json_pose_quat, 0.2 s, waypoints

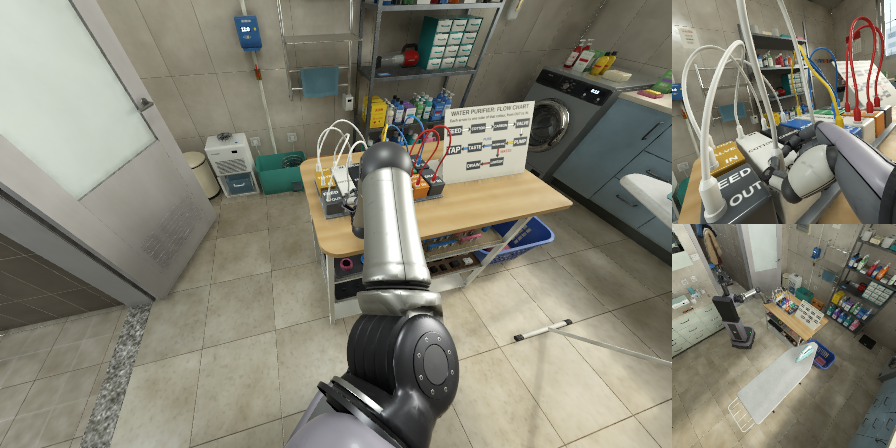R 425 -608 845, 88 -26 -41, -18 -96 23, 2, tips 22 29 91, 16 50 93, 6 38 52, -8 37 47. Base. Head -55 48. Camera 96 -68 1384, 39 -55 -74, -82 -58 0
{"arm": {"position": [0.425, -0.608, 0.845], "rotation": [0.145, 0.838, -0.014, 0.526], "gripper": 0.002, "thumb": [0.022, 0.029, 0.091], "index": [0.016, 0.050, 0.093], "middle": [0.006, 0.038, 0.052], "ring": [-0.008, 0.037, 0.047]}, "base": [0.000, 0.000, 0.000], "head": [-0.956, 0.836]}

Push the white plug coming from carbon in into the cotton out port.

{"arm": {"position": [0.425, -0.607, 0.846], "rotation": [0.145, 0.837, -0.013, 0.528], "gripper": 0.006, "thumb": [0.022, 0.026, 0.091], "index": [0.015, 0.053, 0.093], "ring": [-0.008, 0.036, 0.047]}, "head": [-0.955, 0.836]}
